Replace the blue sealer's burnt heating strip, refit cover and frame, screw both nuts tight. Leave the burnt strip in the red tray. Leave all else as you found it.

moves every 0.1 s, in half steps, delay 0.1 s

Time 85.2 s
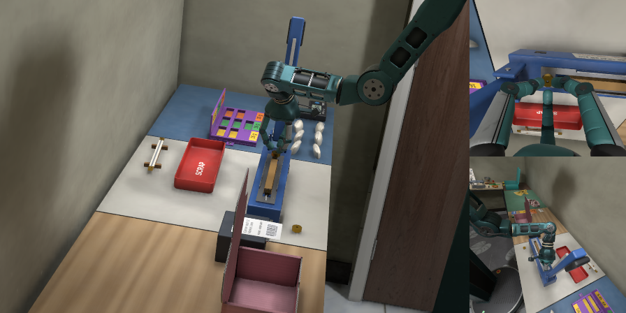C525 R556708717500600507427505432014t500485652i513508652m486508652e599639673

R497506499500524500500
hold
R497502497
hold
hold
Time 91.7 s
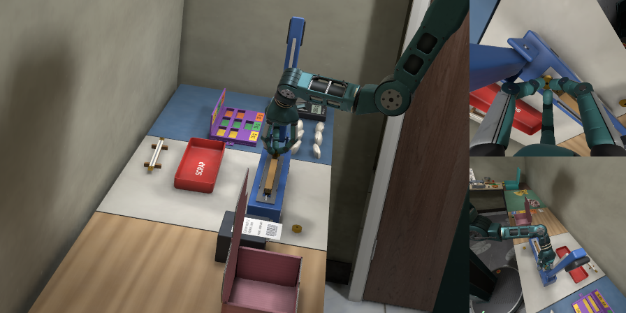C525 R556709717501600506519506402012t500485653i511507652m486508652e616646666

R497484497503608508500i502501501
R497506497500616506500i499499498
R495518498500618506500
R496520499502602506500i498499498
R498526501500520500500
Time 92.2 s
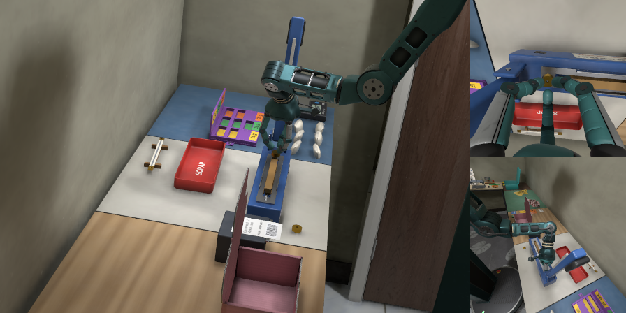C525 R556708717500600507427505431015t500484653i514508653m486508652e599639673

R498530501499430496500
R501520497500388494500i500500501
R501516497501380491500i500500502
R500512500501380489500
R499506503501396491500i502501502
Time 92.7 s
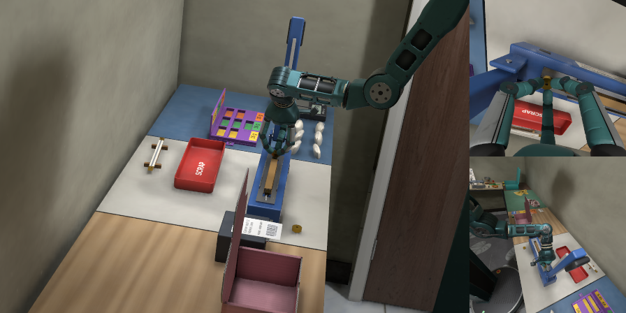C525 R556710717501600506488506401014t500484652i512507651m486508652e613645667

R498488501502476499500i502501502
R498472501504566505500i501501502
R495482498503608508500
R495506498501616508500i499499499
R496518499501618508500
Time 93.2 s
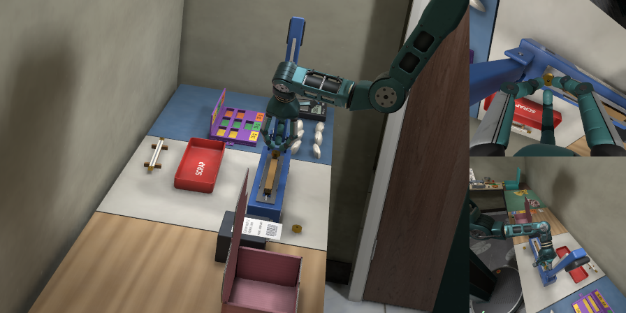C525 R556706717500600507463506407015t500484653i514508654m486508652e606643669

R496520499500602506500
R497524499500520500500
R497528499500430494500
R499522498499388492500
R500516500499380492500
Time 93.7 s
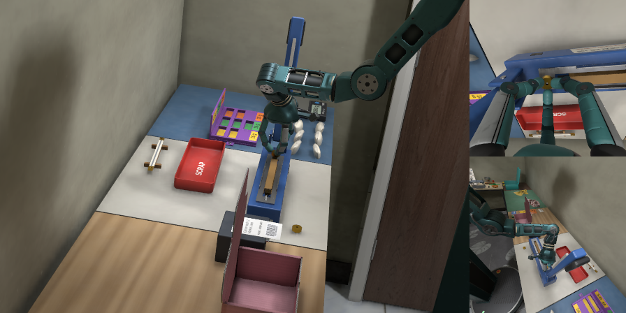C525 R556710717500600506447506415014t500484652i513507651m486508652e605642670

R500512500501380491500i501501502
R499506503502394493500i502501502
R499488503502478499500i502501502
R498472501504566505500i501501502
R495484498503606508500
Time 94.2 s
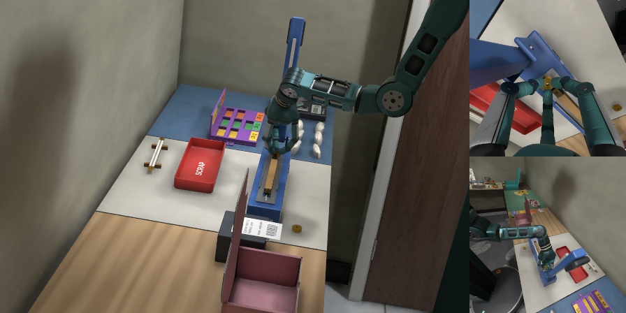C525 R557707718501600506505506400015t500484653i514508653m486508652e613645667

R495506498501616508500i499499500
R495516498501618508500
R496518499500602506500
R498526501500520500500i500500499
R497530499500430494500i500500499
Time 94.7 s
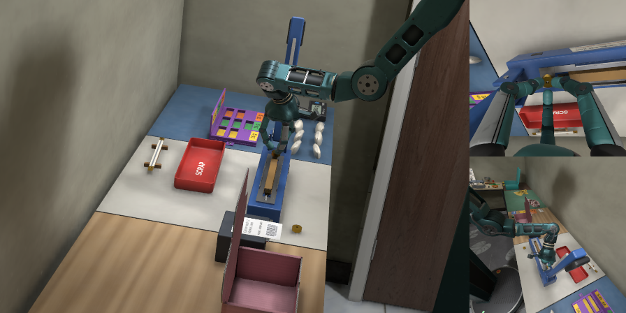C525 R556709718500600507421504439015t500484653i514508653m486508652e599639673

R499522498499388492500
R500516500501380491500
R500512500501378491500i501501502
R500506500502396493500
R501488502502478499500i501501502
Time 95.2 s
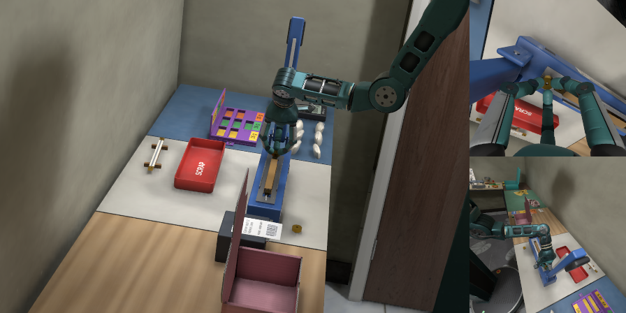C525 R556710717501600506510506401014t500484652i513508651m486508652e616646666

R498472501501566504500
R495482498503608508500
R495506498503616508500i499500500
R495518498501618508500
R496516499500610506500
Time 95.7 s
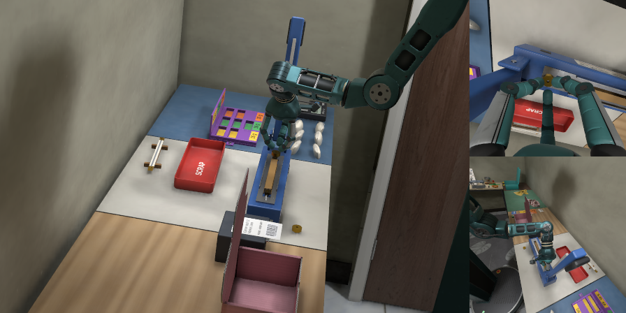C525 R556707717500600507443506418015t500484653i514508653m486508652e603641671

R498510501501568502500
R498504501500524500500
hold
hold
hold
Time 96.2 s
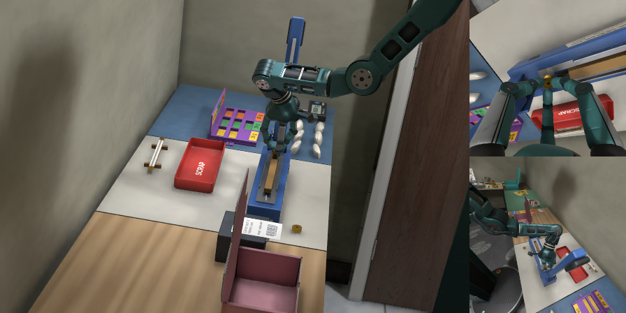C525 R557708717501600507414504449015t500484653i514508653m486508652e597638674

hold
R495520498499450498500
R495530498500400494500
R501522497501382491500
R502518499499380492500
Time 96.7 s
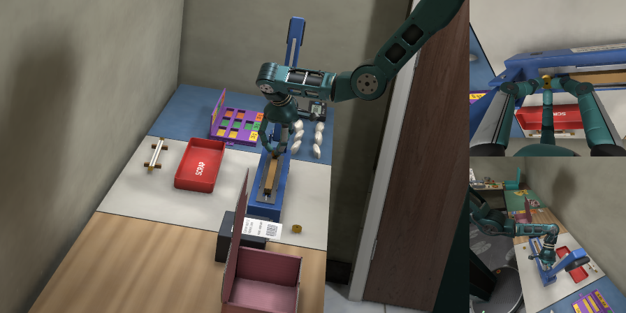C525 R556710717500600507447506415014t500484652i513507651m486508652e605642670

R501514502501380491500
R499508503502398493500i502501502
R499490503502480499500
R498474501502568506500
R495484498501608508500
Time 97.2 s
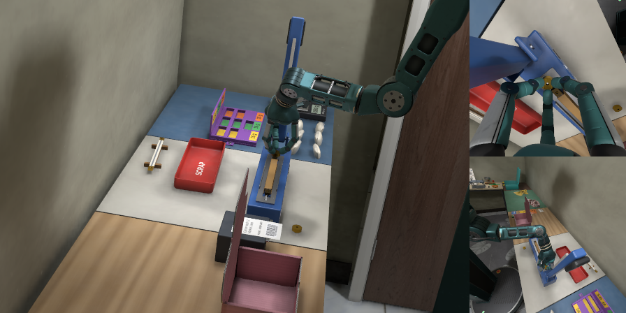C525 R556707717500600507505507400015t500484652i514508653m486508652e614646667

R497506497500618506500i499500499
R497516497500618506500
R497520499500602506500
R498526501500520500500
R498530501500430494500
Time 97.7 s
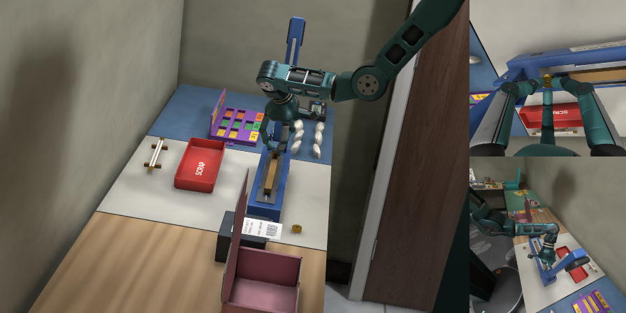C525 R556709717500600507421505439014t500484653i514508652m486508652e599639673

R499522498499388492500
R499516498499380492500
R498512501501380491500i501500502
R498506501502396493500i501501502
R498488501502478499500i501501502
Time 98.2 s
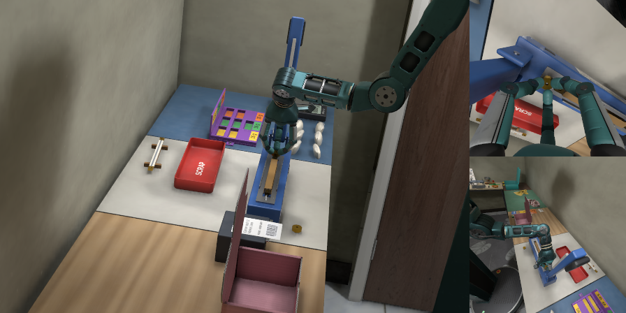C525 R556710717501600506509506401014t500484652i513508651m486508652e616646666

R498472501504566505500i501501502
R495484498503608508500
R495506498501616508500i499500499
R496516499500616506500
R497520499500602506500
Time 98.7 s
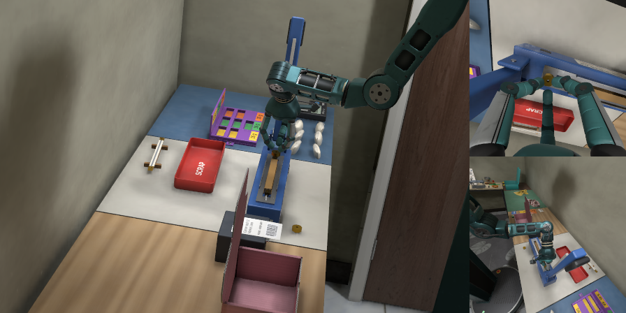C525 R556707717500600507443506418015t500484653i514508653m486508652e602641671

R497526499500520500500
R497530499500430494500
R497520499500388494500
R499516498499380492500i501500502
R498512501501378491500
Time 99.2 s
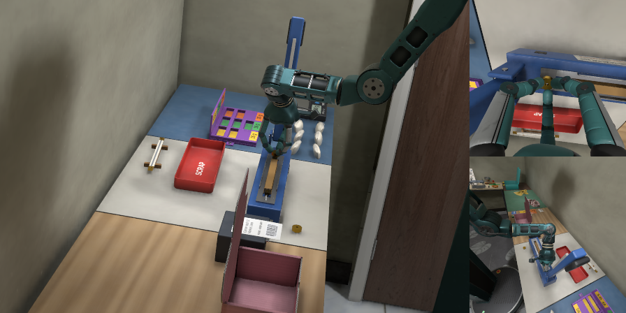C525 R556710717500600506467506406014t500484652i513507651m486508652e609644668

R498506501502396493500i501501502
R498488501502478499500t500501500i501501502
R498472501501566504500i501501502
R495482498503608508500
R495506498503616508500i499500499
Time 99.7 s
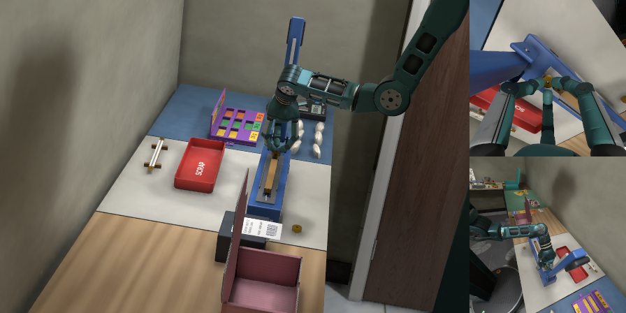C525 R556706717500600506484506401015t500485652i514508653m487508652e610644668

R495518498501618508500
R496520499500602506500
R498524501500518500500
R498528501500430494500
R499522498499390492500t500499500
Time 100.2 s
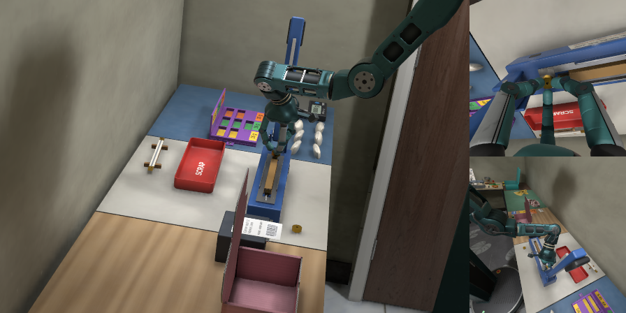C525 R556709717500600507431505428014t500485652i513508651m487508652e602640671

R501516497499380492500i500500502
R500512500501378491500
R499506503502396493500
R498488501502478499500i502501502
R498472501504566505500t500500501
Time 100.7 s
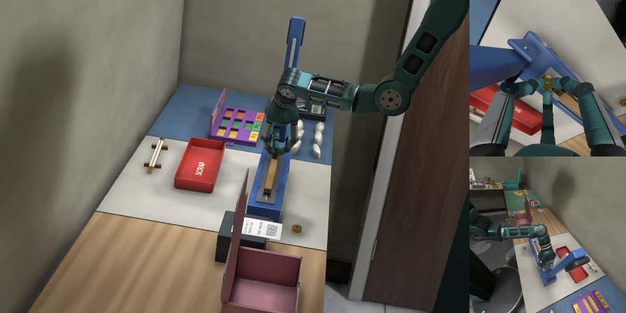C525 R557709717501600506518506402014t500484652i513507652m486508652e616646666

R495482498503606508500
R495506498501616508500i500500499
R495518498500618506500
R496518499500610506500
R498510501501568504500
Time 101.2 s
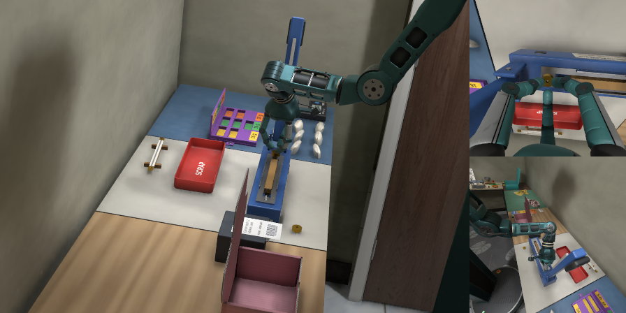C525 R556708717501600507427505432015t500484653i514508652m487508652e599639673

hold
R497502499500504500500
R497502497
hold
R495506498
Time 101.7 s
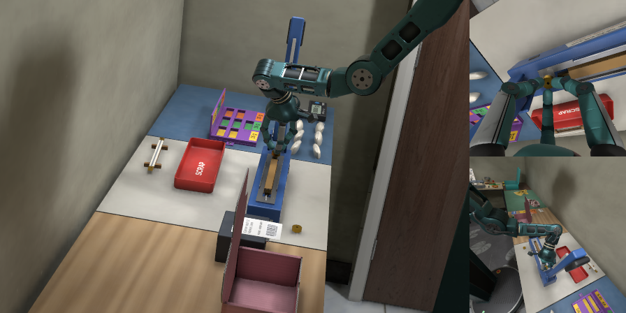C525 R557708717501600507414505449015t500484653i514508652m487508652e597638674

R496514499
R497520499500492500500
R497518499499460498500t500500499
R497516499499426496500i500500501
R499516498500410494500i500500502
